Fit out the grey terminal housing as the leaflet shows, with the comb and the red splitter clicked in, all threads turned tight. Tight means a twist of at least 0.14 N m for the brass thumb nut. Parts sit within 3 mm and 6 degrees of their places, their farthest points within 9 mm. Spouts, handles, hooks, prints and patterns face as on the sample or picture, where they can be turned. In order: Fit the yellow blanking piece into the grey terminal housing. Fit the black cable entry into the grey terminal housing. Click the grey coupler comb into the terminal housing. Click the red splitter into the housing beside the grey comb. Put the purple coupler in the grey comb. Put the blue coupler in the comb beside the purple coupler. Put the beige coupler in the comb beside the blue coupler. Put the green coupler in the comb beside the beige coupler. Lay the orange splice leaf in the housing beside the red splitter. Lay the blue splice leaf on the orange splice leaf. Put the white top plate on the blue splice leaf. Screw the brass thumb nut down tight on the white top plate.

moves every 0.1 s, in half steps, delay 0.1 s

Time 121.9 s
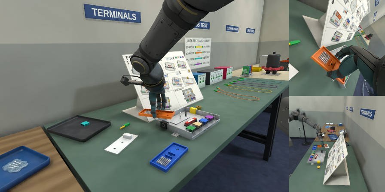C516 R508554390500600500544500590046t512508604i520567605m506567605e535473305

R530498529500462500500
R536498535500454500500
R537498537501450501500
R540500540501448501500t500518498i500491499m499492499
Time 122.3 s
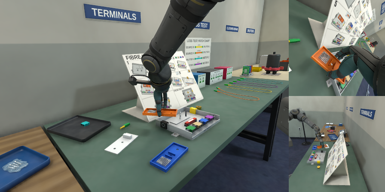C516 R512554394500600500527500596046t512508604i520567605m506567605e536467307

R541500541503446500500
R540500540501446499500
R540498540500446500500
R540500540500446500500
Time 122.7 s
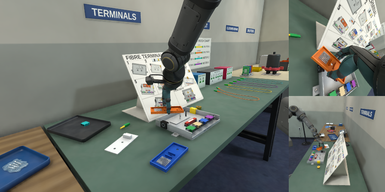C516 R518554400500600500499500600046t512508604i520567605m505568605e541457317

R538498541501446501500
R538500541501446501500
R537500539501446501500
R537502539500446503500
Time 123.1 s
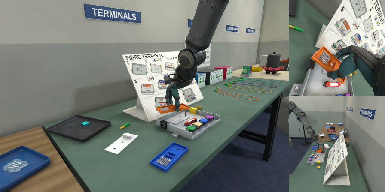C516 R525555406501600500471500596046t511508604i520567605m505568605e552447335

R537506539500448503500
R535510538500452503500
R531516534500458503500
R522524523500470503500
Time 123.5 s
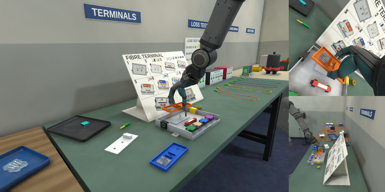C516 R530556412500600501445499584046t511508604i520567605m505568605e569445352

R514526515
R505522506
hold
hold
